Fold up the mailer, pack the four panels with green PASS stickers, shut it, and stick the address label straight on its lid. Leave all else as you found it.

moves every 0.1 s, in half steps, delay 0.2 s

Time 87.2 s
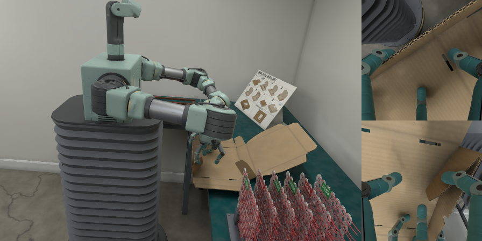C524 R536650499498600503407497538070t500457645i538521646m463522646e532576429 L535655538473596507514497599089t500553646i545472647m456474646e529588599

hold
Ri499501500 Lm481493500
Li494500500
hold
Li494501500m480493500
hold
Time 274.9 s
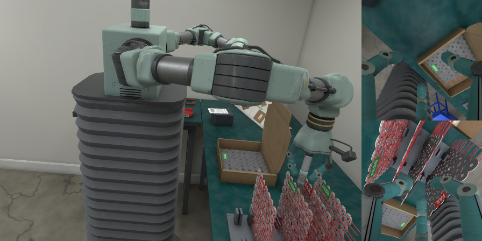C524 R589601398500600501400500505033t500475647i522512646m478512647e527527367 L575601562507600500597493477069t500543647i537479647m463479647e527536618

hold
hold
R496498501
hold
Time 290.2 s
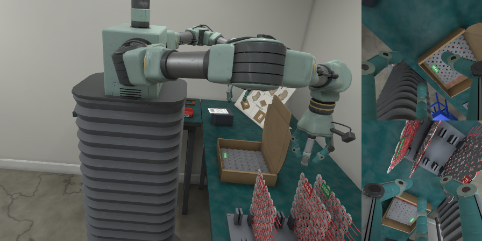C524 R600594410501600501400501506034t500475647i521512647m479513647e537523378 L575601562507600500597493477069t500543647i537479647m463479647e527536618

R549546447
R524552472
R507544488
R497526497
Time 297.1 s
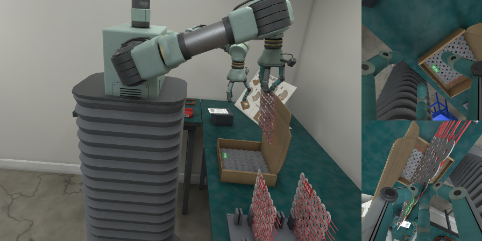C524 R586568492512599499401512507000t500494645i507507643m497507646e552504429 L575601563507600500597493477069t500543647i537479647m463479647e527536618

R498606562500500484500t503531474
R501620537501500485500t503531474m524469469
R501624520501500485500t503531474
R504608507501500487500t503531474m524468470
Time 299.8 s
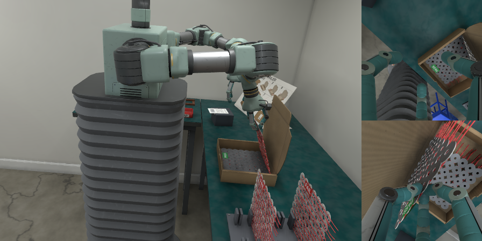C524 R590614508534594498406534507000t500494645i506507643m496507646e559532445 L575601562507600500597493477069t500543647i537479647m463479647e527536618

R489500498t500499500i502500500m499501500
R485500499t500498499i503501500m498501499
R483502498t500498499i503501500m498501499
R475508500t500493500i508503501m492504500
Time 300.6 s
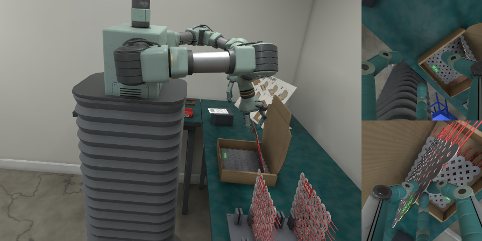C524 R586616508534594498406535507029t500478646i519514645m483512646e559533445 L575601563507600500597493477069t500543647i537479647m463479647e527536618

R469520499t500478500i523512500m478511499
R469520499i515508500m485507500
R471522499500500502500t500493500
R473522500
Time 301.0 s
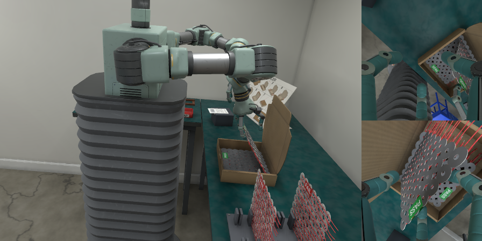C524 R580620509534594498406535507093t500446646i550529647m455527647e559535446 L575601563507600500597493477069t500543647i537479647m463479647e527536618

R473524500501500504500
R473526500501498506500
R475528500502500508500
R477528499500500508500
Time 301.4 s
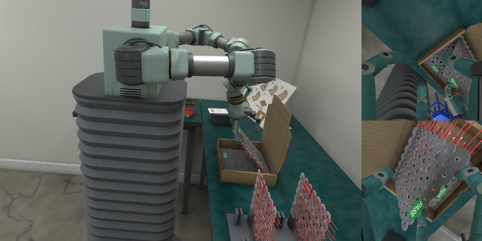C524 R576624509533594498406533507103t500442646i554532647m450529647e559538447 L575601563507600500597493477069t500543647i537479647m463479647e527536618

R479530499500500508500
R481528498500500508500
R483528498502500508500
R485528497502500510500
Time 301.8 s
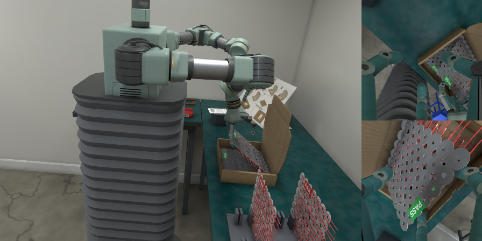C524 R572630509528596498404528507103t500442646i554532647m450529647e559543447 L575601562507600500597493477069t500543647i537479647m463479647e527536618

R485528499500500510500i499499500
R487530499500500510500i498499500
R487530499500500510500
R489530498501500512500
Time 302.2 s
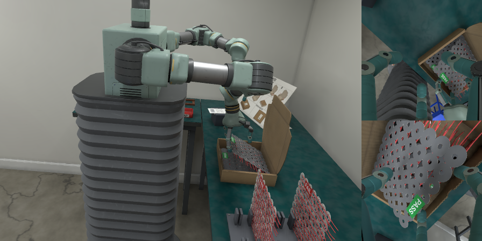C524 R570635509522597499403522507103t500442646i554531647m450529647e558548447 L574601562507600500597493477069t500543647i537479647m463479647e527536618

R489528498501500512500
R492526500501500512500
R492524500502500510500m499499499
R494522499502500510500
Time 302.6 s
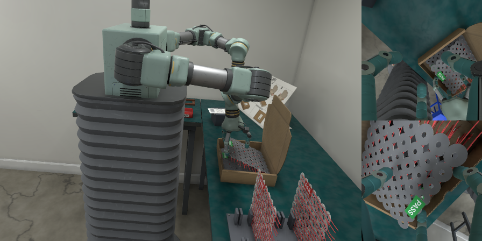C524 R568641509515599499401515507102t500442646i553531647m450529647e558553447 L575601563507600500597493477069t500543647i537479647m463479647e527536618

R493522497502500510500
R493522497500500508500
R491520498499500506500
R489516498501500504500
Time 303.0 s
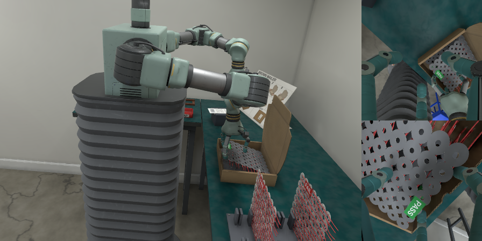C524 R567645510509600500401509507102t500442646i553531647m450529646e557557446 L575601562507600500597493477069t500543647i537479647m463479647e527536618

R489514498501500504500
R489512498m500499501
R487506499i498498500
R487496499
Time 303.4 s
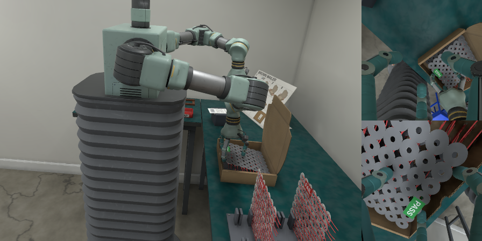C524 R565649510506600500400506507102t500442646i553531647m449529646e557560446 L575601563507600500597493477069t500543647i537479647m463479647e527536618

R487482499m501500500
R489464498i498500500
R491452498m501502500
R496450499i499501500m500502500
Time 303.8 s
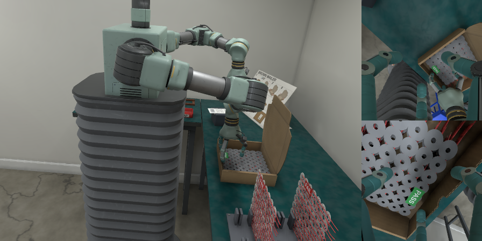C524 R564648510506600500400506507100t500442646i551528647m450528647e557558446 L575601562507600500597493477069t500543647i537479647m463479647e527536618

R498462499
R498478499
hold
hold
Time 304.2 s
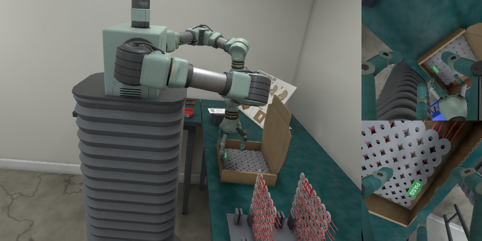C524 R563641510506600500400506507100t500442646i550529647m450529647e558553445 L574601563507600500597493477069t500543647i537479647m463479647e527536618

hold
R503480479502498500500t500508500i494496500m506496500 L500492482500502500500
R507460461502494500500t500512500i490494500m510494500 L500488465498504500500
R516436437504490499500i490494500m510494500 L503480444496506499500
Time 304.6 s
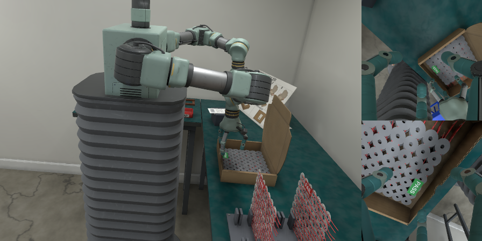C524 R563640510506600500400506507097t500444646i549528647m451529647e558553445 L575601562507600500597493477069t500543647i537479647m463479647e527536617

R517424424504486499500t500506500i496497500m504497500 L506478431496506499500
R520416413506484499500t500504500i496497500m504497500 L508474420494508499500
R520410411506484499500i496497499m504497499 L510472411494508501500
R521408409506484499500t500512498i483491496m517491496 L509470407494510499500
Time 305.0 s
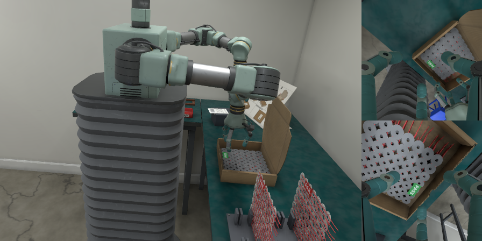C524 R566628498506600503400507499076t500455646i540523647m460523647e559543430 L576597551507600497596493474069t500543647i537479647m463479647e534535612

R520406411504484499500t500504500i495498500m505498500e480428400 L509470407494510499500
R520408409504484499500t500499501i503502501m498502501e473430402 L509470407494510499500
R520408409504484499500m493504502e465430405 L509470407492510500500
R521410407506484499500 L509472407494510499500
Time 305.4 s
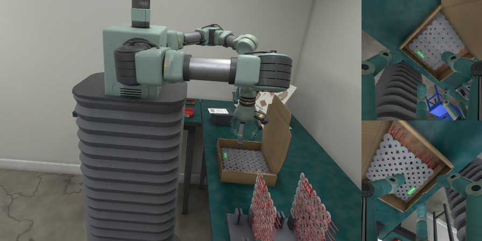C524 R570612482507600507401508490061t500460646i532519646m467519646e556530412 L578593535506600493595492468069t500543647i537479647m463479647e543533603

R521408407506484499500i502501500 L509472407494510499500
R521408409506484499500 L510472411494510499500
R519414413503484497500 L508474420494508499500
R515426426503486497500 L507478435493506497500
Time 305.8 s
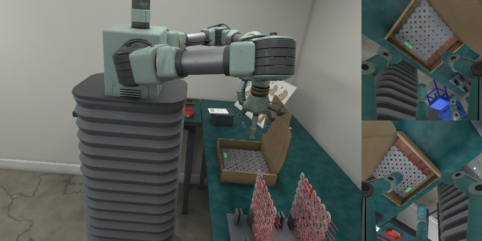C524 R574597466507599511402509480069t500458647i537522647m463521647e547520395 L580588519506599489592491463069t500543647i537479647m463479647e551531591

R511440442501490498500 L504482450496504499500
R506462466 L501488469
R503482485500498500500
hold
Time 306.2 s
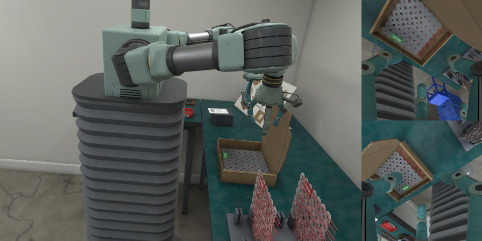C524 R577586455508599514404511474069t500458647i537522647m463522647e540514385 L581585509506599486591489460069t500543647i537479647m463479647e555530584

R498498500
hold
hold
hold
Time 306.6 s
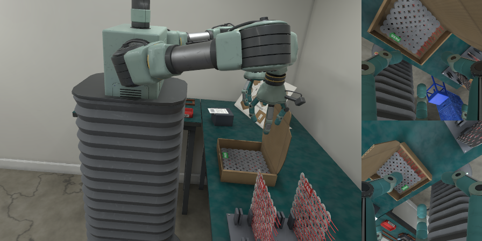C524 R577585454507599514404511474069t500458647i537522647m463522647e540514385 L581585509506599486591489460069t500543647i537479647m463479647e555530583

R496498501
R497498503
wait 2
R498498500
hold
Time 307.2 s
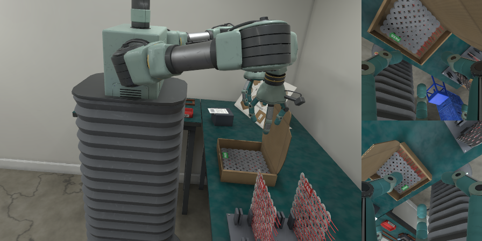C524 R577585454508599514404511474069t500458647i537522647m463522647e540514385 L581585509506599486591489460069t500543647i537479647m463479647e555530583

hold
B500504500
B500515500
B500531500
B500544501
B500551501
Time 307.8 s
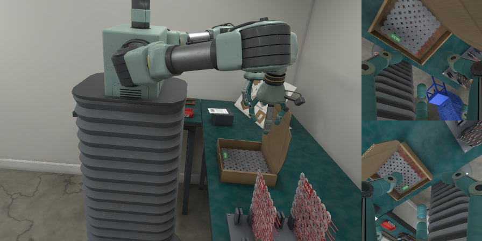C524 R577586456508599514404511474069t500458647i537522647m463522647e540514391 L581585510506599487591489460069t500543647i537479647m463479647e555530589

B500550501
B500542501
B500527501
L497496478502502500500
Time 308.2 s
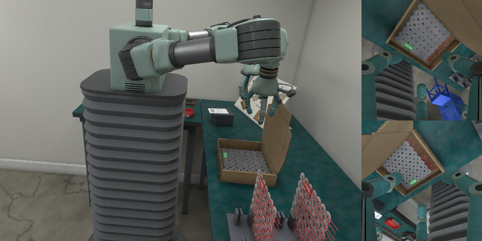C524 R578585480507599513404511473069t500458647i537522647m463522647e542514410 L582585534506599485591489461069t500543647i537479647m463479647e556530608

hold
hold
hold
L497498515
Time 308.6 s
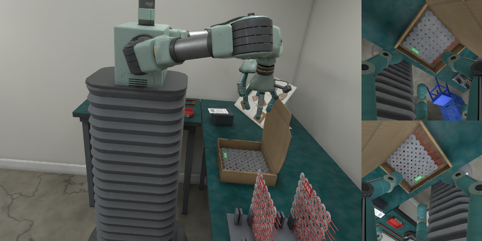C524 R579585481508599514404511474069t500458647i537522647m463522647e541515411 L582585535506599486591489460069t500543647i537479647m463479647e557530610

hold
hold
hold
hold
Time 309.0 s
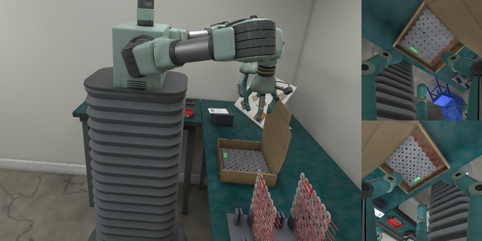C524 R579585482507599514404511473069t500458647i537522647m463522647e542514413 L582585536506599486591489460069t500543647i537479647m463479647e556530611

hold
hold
hold
R502488501500494498500 L503488503500506498500
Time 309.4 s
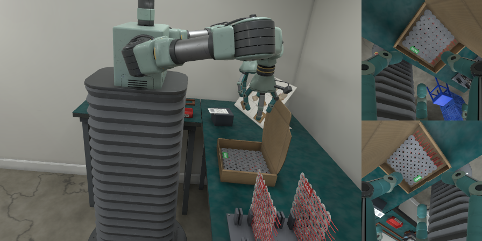C524 R579585482507599514404511473069t500458647i537522647m463522647e542514412 L582585536506599486591489460069t500543647i537479647m463479647e556530611

R508478500500486498500 L509478504500514498500
R521462493497476497500 L523462503501526496500
R532452488497466495500 L533454502503534495500
R548444485496460493500 L549448501503540493500
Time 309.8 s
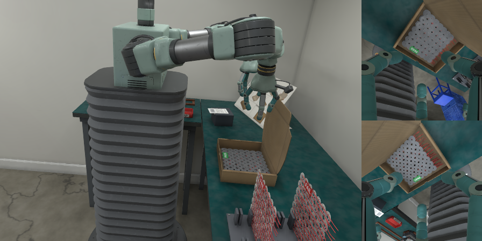C524 R580583481508599514406512469069t500458647i537522647m463522647e541513412 L583583536506599485589488456069t500543647i537479647m463479647e556528610

R562446483496460493500 L562448502503538493500
R580458483497470495500 L582460501501530496500
R597476485497480497500 L598474499501522496500
R608496487500490498500 L610494496
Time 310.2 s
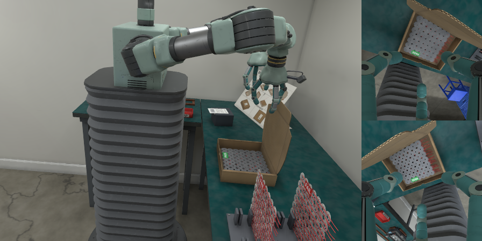C524 R589575479508599514416514448069t500458647i537522647m463522647e542509416 L593575536506599486576486437069t500543647i537479647m463479647e557521606

R605518492 L608516495
R571554496 L573554495
R533588498 L533588498
R504610499500504498500 L502612500500496500500
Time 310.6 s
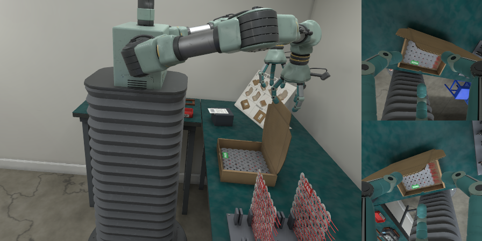C524 R607575476508599514419514443069t500458647i537522647m463522647e548512425 L612574535505599485571486431069t500543647i537479647m463479647e561522595

R494612501500508500500 L494612501500492500500
R494594501500510500500 L496596501500490500500
R498570500500510500500 L498570500500490500500
R500538500500508500500 L498540500500492500500
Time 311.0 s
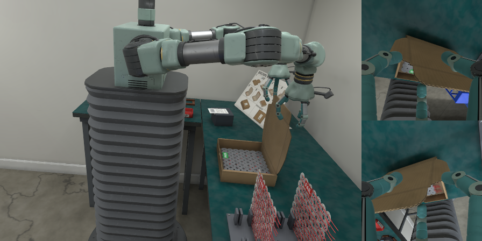C524 R610593476508599513418514445069t500458647i537522647m463522647e551524424 L614593535505599486573486433069t500543647i537479647m463479647e562534595

hold
hold
R496496501
hold
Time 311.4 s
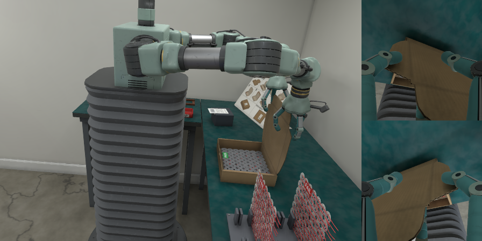C524 R610601476508599513415513448069t500458647i537522647m463522647e552527425 L614601535506599486576486436069t500543647i537479647m463479647e562537595

hold
hold
hold
R497498503
hold
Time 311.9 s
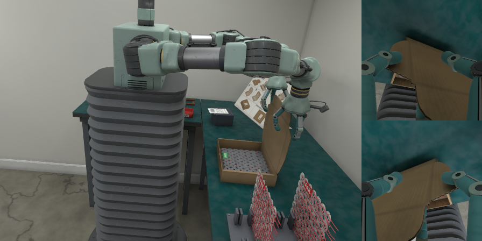C524 R610601476508599513415514448069t500458647i537522647m463522647e552527425 L614601535506599486576486436069t500543647i537479647m463479647e562537595

hold
hold
R500498500500506500500 L500498502498492500500
R502498500502516501500 L503498503499484502500
R505498497503528503500 L507500504497472505500
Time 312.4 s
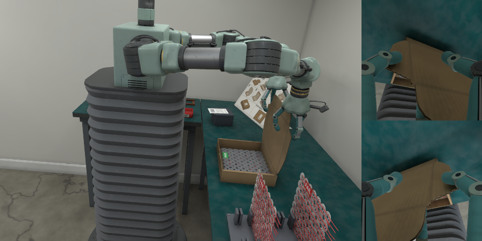C524 R610601477508599513415514448069t500458647i537522647m463522647e552527425 L614601535506599486576486436069t500543647i537479647m463479647e562537595

R507498496503536505500 L509500504497464505500
R507498494503542505500 L508500506497458505500
R505500495503544505500 L506498507497456505500
R503498493503544505500 L502498510497456507500
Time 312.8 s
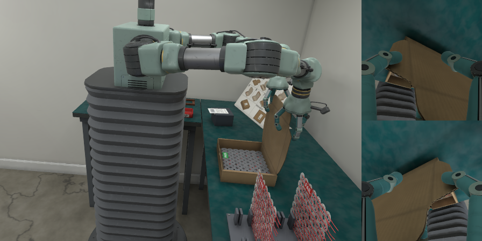C524 R612601476508599513408512463069t500458647i537522647m463522647e552528425 L616601536506599485586488451069t500543647i537479647m463479647e562538595

R500498492503544505500 L500498508497456507500
R494496491503544505500 L494498510497456507500
R488496493503544505500 L490496509497456507500
R485496495504544507500m500497499 L485496508497456507500
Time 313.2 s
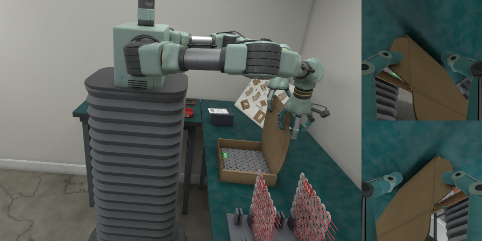C524 R613601475508599513401510490070t500458647i538521647m463524647e552528425 L617601537506599485596491475070t500543647i537480647m463477647e562539595

R484496500504544507500m501495499 L482496504497456507500i500497500m501504500
R482496504503546505500i499505500 L480496501497454505500i500495500
R480496509503544505500m501493500 L478496495497454505500m501507500
R481494515505542505500m501492500 L479496489497458505500i500493500m500507499
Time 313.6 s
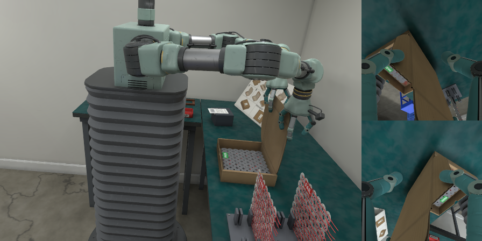C524 R611601474507599513401505516071t500458647i538517646m463527647e551528423 L615601538506599485600494501070t500543647i538483646m463473647e562540598

R483494523505536505500i499507501 L481496480497464505500m499507499
R487496530503526503500i499508501m497493500 L483496471497476505500i500492501
R488496538m495494500 L485496464m494506501
R491496539500496498500i497508500m493494500 L485496462500504500500i498491501m493506501
